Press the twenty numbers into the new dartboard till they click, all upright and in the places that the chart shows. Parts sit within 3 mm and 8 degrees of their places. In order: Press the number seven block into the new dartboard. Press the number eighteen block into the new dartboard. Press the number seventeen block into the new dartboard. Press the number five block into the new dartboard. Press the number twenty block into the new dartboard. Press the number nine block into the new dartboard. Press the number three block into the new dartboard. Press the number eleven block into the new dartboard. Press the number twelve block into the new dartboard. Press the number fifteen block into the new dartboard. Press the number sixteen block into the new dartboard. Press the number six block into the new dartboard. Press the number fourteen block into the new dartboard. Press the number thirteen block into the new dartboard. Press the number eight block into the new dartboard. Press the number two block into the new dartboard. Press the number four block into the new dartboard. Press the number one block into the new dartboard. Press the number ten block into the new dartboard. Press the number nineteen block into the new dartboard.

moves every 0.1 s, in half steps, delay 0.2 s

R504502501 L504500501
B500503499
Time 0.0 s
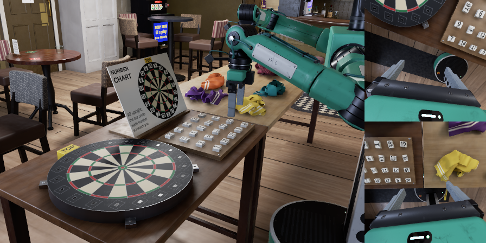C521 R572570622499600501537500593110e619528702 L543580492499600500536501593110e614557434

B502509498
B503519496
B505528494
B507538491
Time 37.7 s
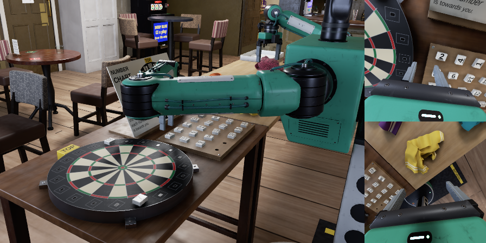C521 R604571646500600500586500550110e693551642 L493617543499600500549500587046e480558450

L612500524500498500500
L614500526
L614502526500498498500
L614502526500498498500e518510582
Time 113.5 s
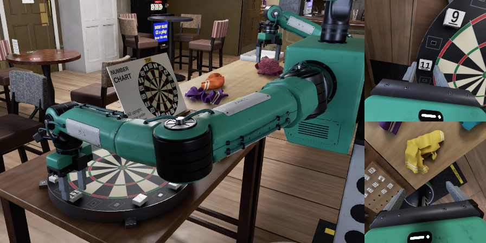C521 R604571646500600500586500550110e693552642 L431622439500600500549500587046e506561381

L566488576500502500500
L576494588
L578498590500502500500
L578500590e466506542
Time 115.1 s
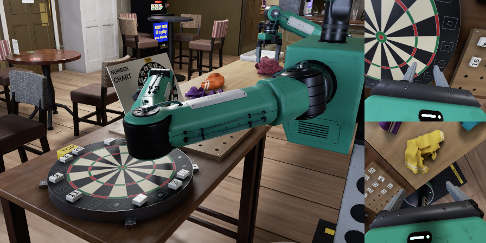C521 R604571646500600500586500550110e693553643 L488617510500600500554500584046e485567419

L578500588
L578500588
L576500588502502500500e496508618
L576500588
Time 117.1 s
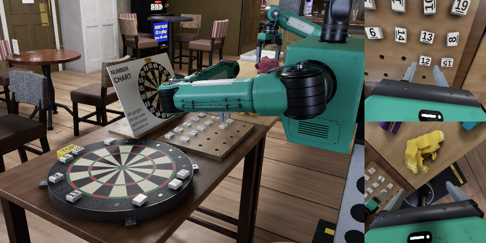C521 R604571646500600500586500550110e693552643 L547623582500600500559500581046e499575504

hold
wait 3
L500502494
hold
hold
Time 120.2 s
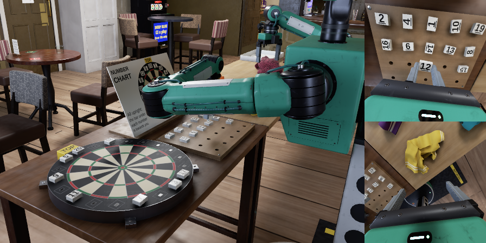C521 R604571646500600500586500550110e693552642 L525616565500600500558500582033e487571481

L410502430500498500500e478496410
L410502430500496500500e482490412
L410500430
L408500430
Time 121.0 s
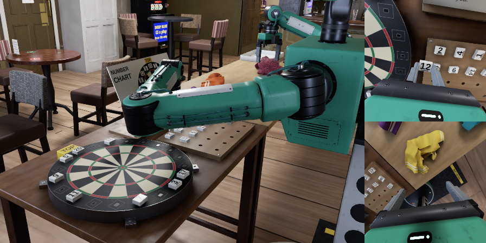C521 R604571646500600500586500550110e693552642 L487616537500600501555499583033e481568443

L410502430e506494448
L408502430500498500500e506492454
L410502430e506494462
L410502430500498502500e506498468
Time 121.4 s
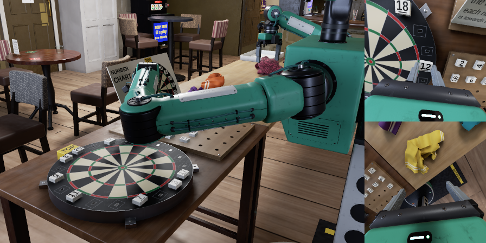C521 R604571646500600500586501550110e694552642 L468616523500600500554500584033e482566430

L408500430500498502500e506498474
L410500430500496500500e504498484
L410502432e502496492
L410502432500498502500
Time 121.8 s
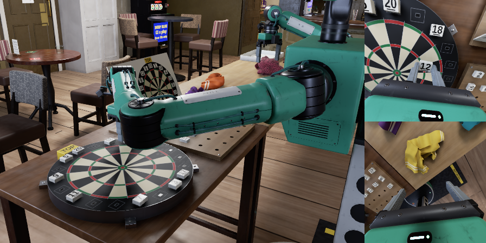C521 R604571646500600500586500550110e693552642 L446616507501600500553499585033e484565421

L408500430
L410500430500498502500
L410500430
L412502432
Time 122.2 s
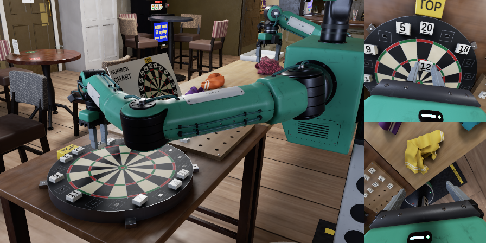C521 R604571646500600500586500550110e693552642 L429616494500600500552499585033e485564417

L418504438500498502500
L426510444e486500546
L444516456500498500500e486498548
L462520470e488508548
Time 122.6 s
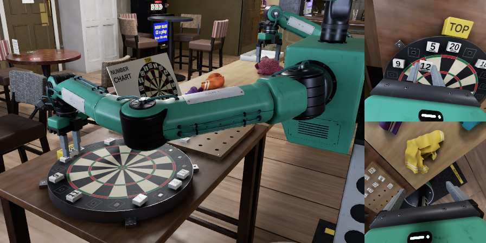C521 R604571646500600500586500550110e693552642 L410618479500600501551499586033e485563419

L482524484e490516542
L496524494e492514536
L502516500
L504504502500500502500
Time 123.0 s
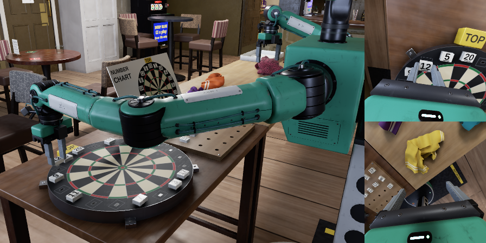C521 R604571646500600500586500550110e693552642 L406622476501600500550499586033e484564421

L504500500
hold
hold
hold
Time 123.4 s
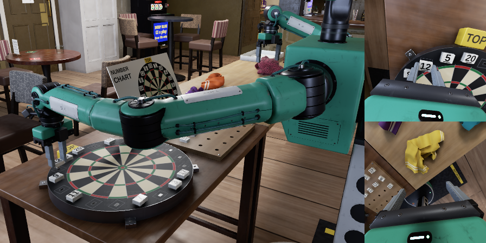C521 R604571646500600500586500550110e693552642 L406622477500600500550500586033e484565421

hold
L504500500
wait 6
L504504500500498500500
L504508500500496500500
L504510500500496500500
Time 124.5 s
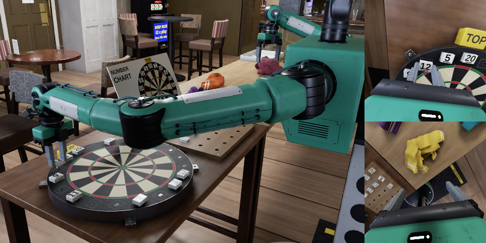C521 R604571646500600500586500550110e693552642 L406622477500600500550500587033e484565421

L504512498
L504512498
L504514498
L502514500
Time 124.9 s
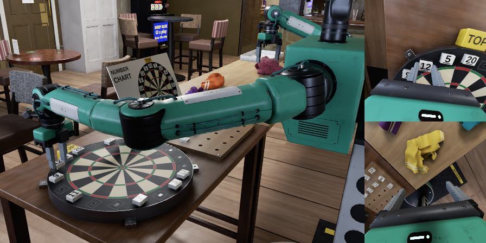C521 R604571646500600500586500550110e693552642 L407624477500600500548500588033e484566421

L502514500
L502512500
L502516498
L502520498
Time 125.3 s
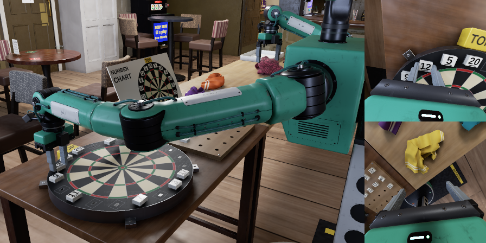C521 R604571646500600500586500550110e693552642 L407626477500600500548500588033e484566422

L502526498
L502530498
L502502498
L502502500
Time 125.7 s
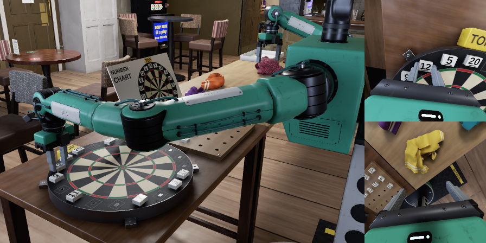C521 R605571646499600500586501550110e693552642 L407626477500600500548500588033e484567422

L502502500
hold
hold
hold
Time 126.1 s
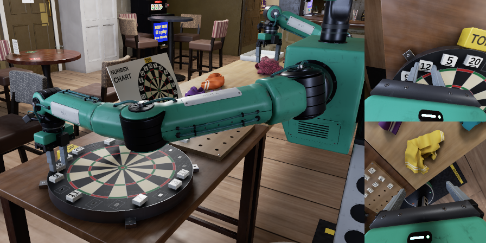C521 R604571646500600500586500550110e693552642 L407626477500600500548500587033e484567422

L502498500
R502502498 L502496500
hold
L502494500
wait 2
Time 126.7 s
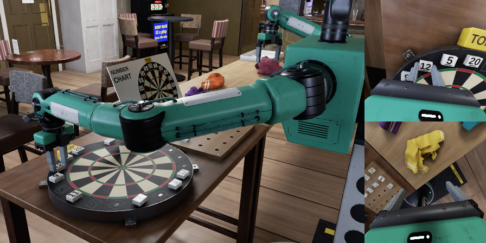C521 R604571646500600500586500550110e694552642 L407626477500600500548500587033e484567422

L504500498
hold
hold
hold
L504500498500500500513
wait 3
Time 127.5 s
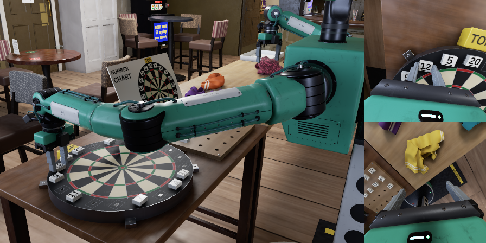C521 R604571646500600500586500550110e694552642 L407626477500600500549500587046e484567421

L502492500
L502470500
L510456508
L532460522500506500500
L556476540500512500500
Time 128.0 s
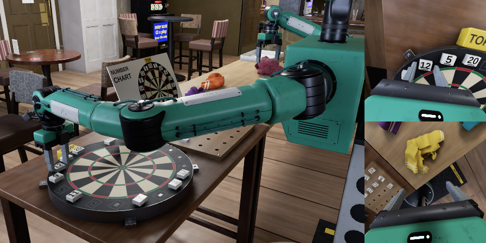C521 R604571646500600500586500550110e694552642 L407622477500600500548500587046e484565421

L576486556500520500500
L586494566500524500500e496504516
L592498570500526500500e494506522
L592500570500526500500e492506528
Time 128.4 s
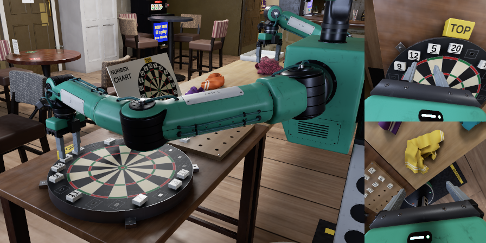C521 R604571646500600500586500550110e694552642 L419617487500600500557500582046e485564418

L592502570500526498500
L592502572500526498500
L592502572502528498500
L592502570502526498500
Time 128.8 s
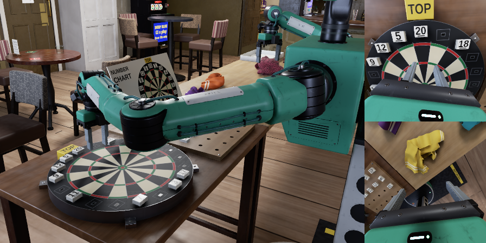C521 R604571646500600500586500550110e693552642 L437617502499600500571501570046e484565421

L592500568500526500500e488508556
L592500568500526500500e488506560
L590500570500526500500e488506568
L592502570500526498500
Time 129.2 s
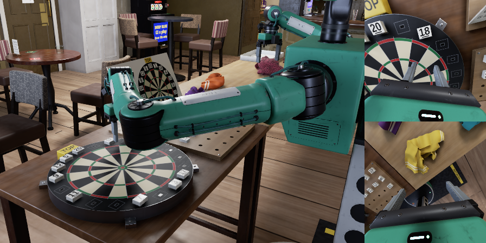C521 R604571646500600500586500550110e693552642 L456617517499600500584501555046e483566428

L590502570500526498500
L592502570502526500500
L592502568502526500500
L590500568500526500500e500508588
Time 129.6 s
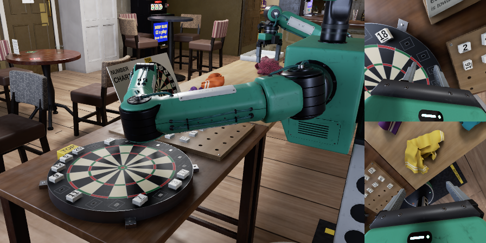C521 R604572646500600500586500550110e693552642 L474617532500600500592500538046e481568441

L590500570500526498500e502502590
L590500570500526500500
L590502568500526500500
L590500568502526500500
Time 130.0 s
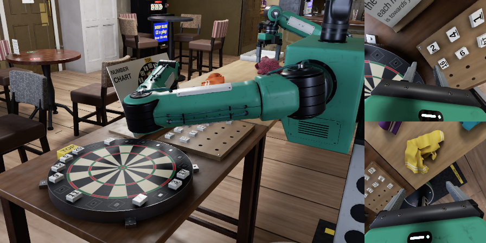C521 R604572646500600500586500550110e694552642 L493617547500600500598500520046e481568457

L592500568502526498500
L590502568500526500500
L590502568500526500500
L592500570500526500500e536498598
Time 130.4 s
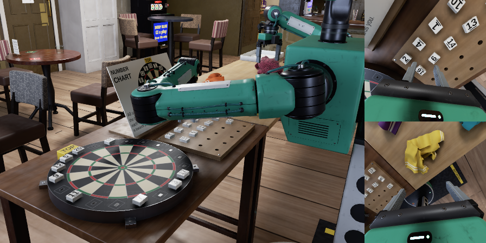C521 R604572646500600500586500550110e693552642 L511617562500600500600500502046e485570476

L590500568502526500500
L590500568502526500500
L590502568500526500500
L590502568500526500500
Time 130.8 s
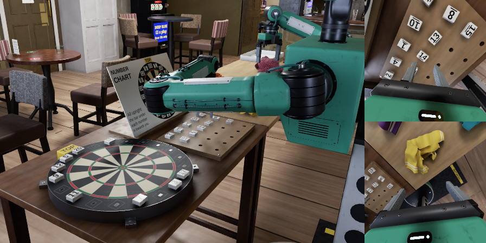C521 R604572646500600500586500550110e693552642 L532618579499600500598500480046e493569496

L588506566502526500500
L580512560502524500500
L564520548502520500500
L544526530502514500500
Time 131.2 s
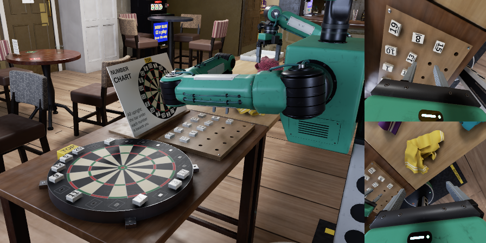C521 R604572646500600500586500550110e693552642 L548619592499600499593500465046e506569513

L520530512
L506524502e506512502
L500516498e502506500
hold
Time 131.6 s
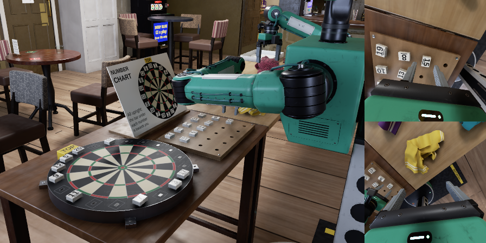C521 R604572646500600500586500550110e693552643 L555624598499600500590501457046e510572518

hold
hold
hold
hold
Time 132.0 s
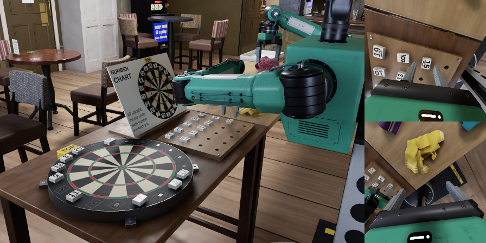C521 R604572646500600500586500550110e693552642 L555625598499600500590501457046e510572518

hold
L500502494
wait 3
L502514494500500498500
L504528490
L502532492498500498500
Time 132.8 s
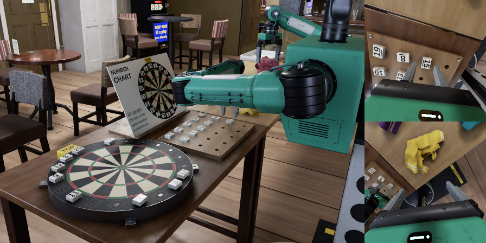C521 R604572646500600500586500550110e693552642 L555625598499600500590501457046e510572517

L502524496
L502516498
L502510496502500500460
L500504496502500500460
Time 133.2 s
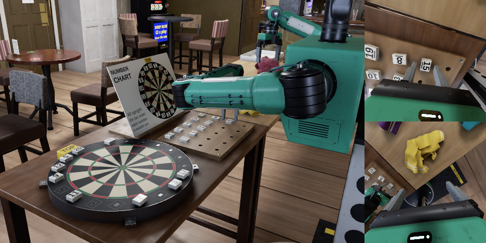C521 R604572646500600500586500550110e693552642 L555631597501600499590499457046e510575517

L500502496500500500460
L500500498500500500474
L502496498
L500474498
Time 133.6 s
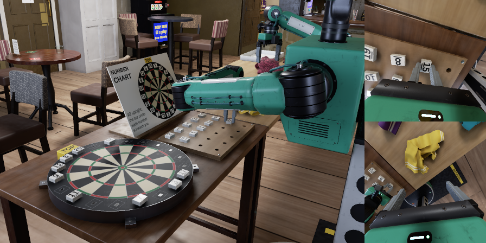C521 R604572646500600500586500550110e693552642 L555632597501600499590499457025e510576516

L498450494500498500500
L492440482500486500500
L484446466500470500500
L470456446500452500500e462484462
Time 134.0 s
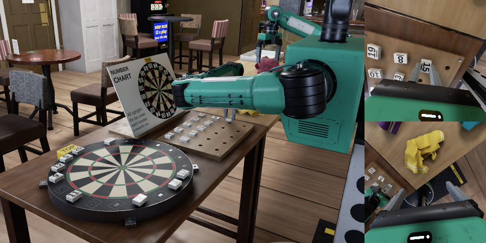C521 R604572646500600500586500550110e693552642 L555624596501600500592499460025e508572516

L462468430498438500500e454494446
L456480422498432500500
L456488420498430500500
L454496418500428500500
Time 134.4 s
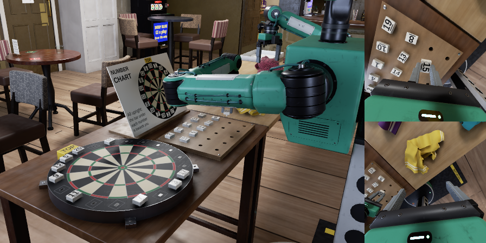C521 R604572646500600500586500550110e693552642 L547616583501600500600499500025e499570505

L454500416500428500500
L454502416498428500500
L456502418498430500500
L456502418498430500500e470510416
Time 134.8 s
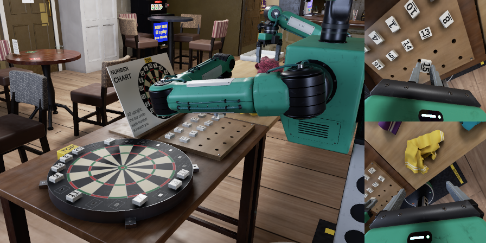C521 R604572646500600500586500550110e693552642 L538615566500600500587500549025e490574488

L454502418498430500500
L454500418500428500500
L454502416500430500500
L454502416500430500500
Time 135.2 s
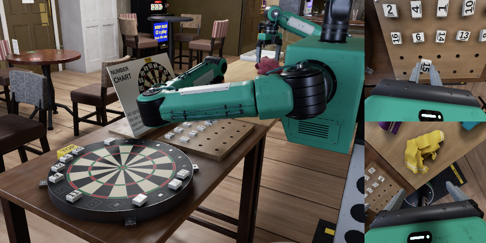C521 R604572646500600500586501550110e693552642 L529615552501600500557500582025e485576470

L456500418498430500500
L456500420498430500500
L454502418498430500500e500500406
L454502418500428500500e504496402
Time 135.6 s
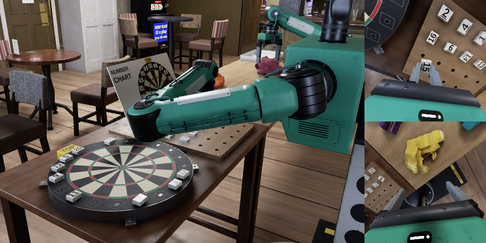C521 R604571646500600500586500550110e693552642 L520615535501600500510500599025e483577450

L454502418500428500500
L456502418500430500500
L458504422498430500500
L462508430498430500500
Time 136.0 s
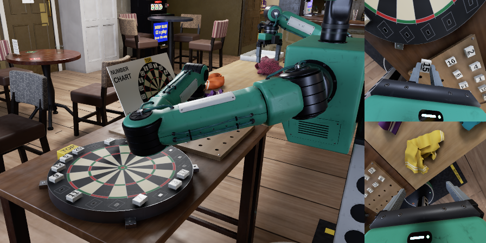C521 R604572646500600500586501550110e694552642 L510615519501600500460500592025e484576428

L466512440498432500500
L474518452500444502500
L484520466500460502500
L492524482500478500500
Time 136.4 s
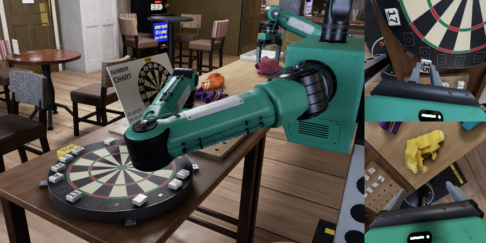C521 R604571646500600500586500550110e693552642 L502617505501600499421501562025e489576413

L498522494500492500500
L502516498
hold
hold
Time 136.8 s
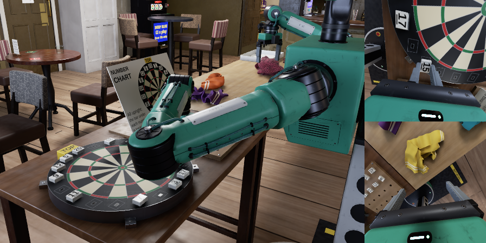C521 R604572646500600500586500550110e693552642 L501621502501600499413501550025e490577410

hold
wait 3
L502502500
hold
hold
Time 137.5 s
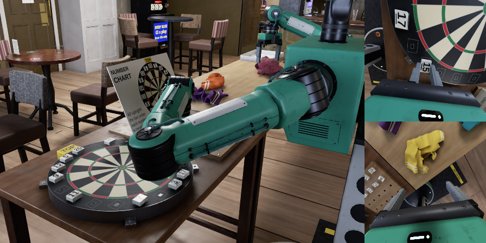C521 R604571646500600500586500550110e693552642 L501622502501600499413501550025e490577410

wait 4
L502504498
L502508500
L504510500
L504512500
L502512500
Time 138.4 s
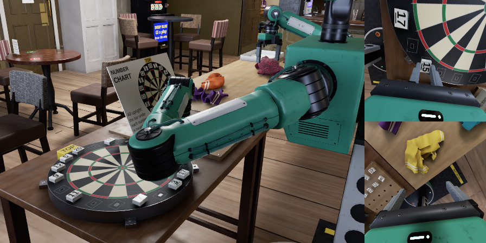C521 R604571646500600500586500550110e693552642 L501623502501600499413501550025e490578410

L502514498
L502514498
L502514498
L500514498e496500508
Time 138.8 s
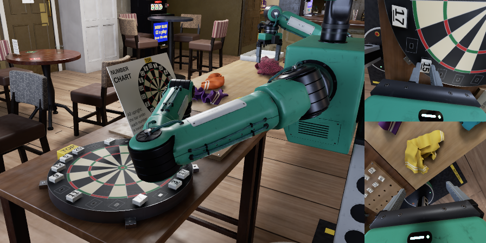C521 R604572646500600500586500550110e693552642 L501625503501600499413501550025e491579410

L500514498e496498508
L500516496e500508506
L500520496e502516508
L500524498e500514508
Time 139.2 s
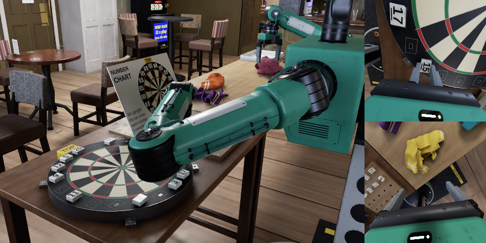C521 R604571646500600500586501550110e693552642 L501626503500600500414500550025e491579410

L500502498
hold
hold
hold
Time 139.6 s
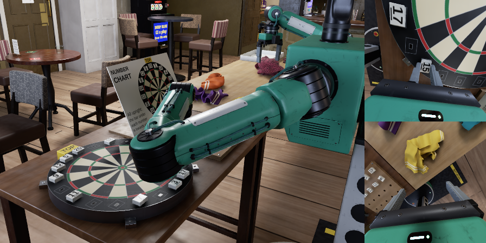C521 R604572646500600500586500550110e693552642 L501627503500600500414500550025e491579410

hold
hold
L500498498
L500496498
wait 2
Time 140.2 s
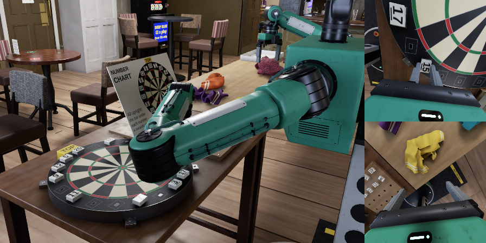C521 R604572646500600500586500550110e693552642 L501627503500600500414500550025e491579410

L502500498500500500500
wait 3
L502502498500500500521
hold
hold
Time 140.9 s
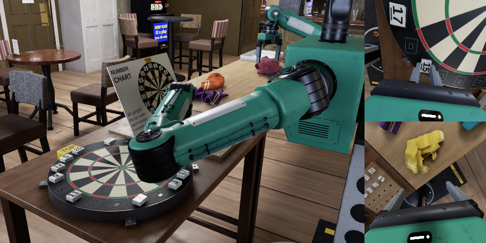C521 R604571646500600500586500550110e693552642 L501627503500600500414500550035e491579410

hold
L500492498
L500470498
L500456502500504500500
L502464514500516500500
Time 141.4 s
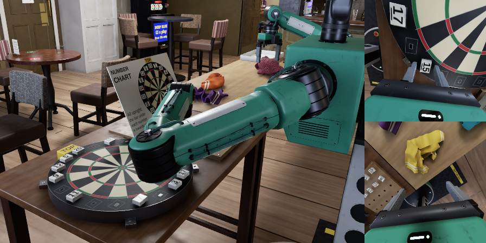C521 R604572646500600500586500550110e693552642 L501624503500600500414500550046e490578410

L504480530500532500500
L506490542500548500500
L506492552500558500500
L508494558500562500500
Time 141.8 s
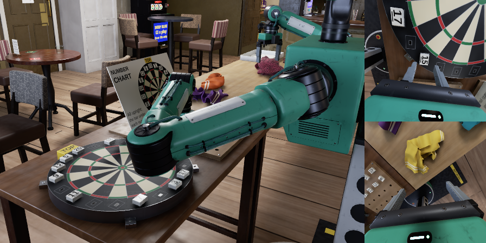C521 R604571646500600500586500550110e693552642 L501619507500600500423501563046e487577417

L508496562500562500500
L508498562500562500500e484498576
L508500562502562500500e488496574
L508500564502562500500
